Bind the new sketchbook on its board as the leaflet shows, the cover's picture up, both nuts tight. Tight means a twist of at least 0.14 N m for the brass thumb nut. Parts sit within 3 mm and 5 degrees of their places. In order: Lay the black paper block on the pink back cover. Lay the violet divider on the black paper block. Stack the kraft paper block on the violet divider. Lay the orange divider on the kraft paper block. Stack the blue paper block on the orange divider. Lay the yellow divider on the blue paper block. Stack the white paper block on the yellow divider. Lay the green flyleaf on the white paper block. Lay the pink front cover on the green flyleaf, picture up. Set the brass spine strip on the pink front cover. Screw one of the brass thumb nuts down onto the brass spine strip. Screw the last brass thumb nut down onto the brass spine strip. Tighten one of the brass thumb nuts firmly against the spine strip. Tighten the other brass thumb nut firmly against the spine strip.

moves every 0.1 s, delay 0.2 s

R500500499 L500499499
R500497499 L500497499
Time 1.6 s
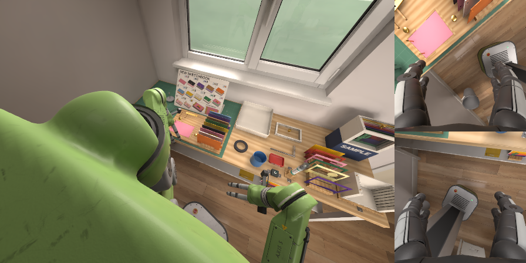C555 R553656277485596524596520480126t518426647i518574647m482574647r482426647e542628195 L464656362513599506543499410126t518574647i518426647m482426647r482574647e470616286 E542555

R500490499e500491500 L500490499e500491500
R500481499e500483500 L500481499e500483500
R500476499e500478500 L500476499e500477500
R500478499e500478500 L500477499e500478500
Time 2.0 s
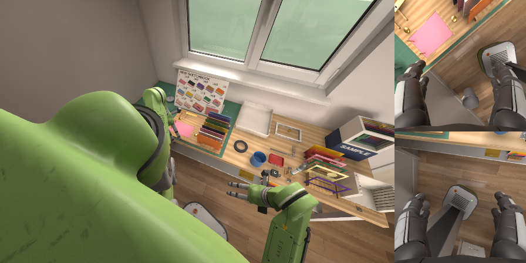C555 R553655277485596524596520480126t518426647i518574647m482574647r482426647e542628195 L464655362513599505543499410126t518574647i518426647m482426647r482574647e470616286 E542555

R500483499e500480499 L500482499e500481499
R500492499
hold
hold
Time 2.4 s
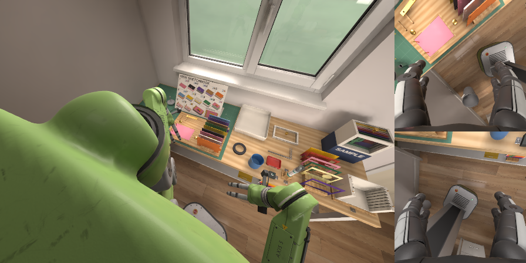C555 R553656277485596524596520480126t518426647i518574647m482574647r482426647e542628195 L464656362513599505543499409126t518574647i518426647m482426647r482574647e470616287 E542555

hold
hold
B501502502
B504509506
B509520513
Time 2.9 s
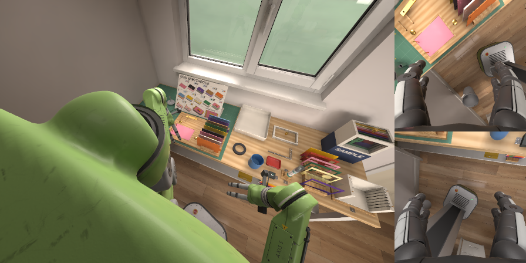C555 R553656277485596524596520480126t518426647i518574647m482574647r482426647e542628195 L464656362513599505543499410126t518574647i518426647m482426647r482574647e470616286 E542555

B513531521
B517541528
B520549533
B522555536
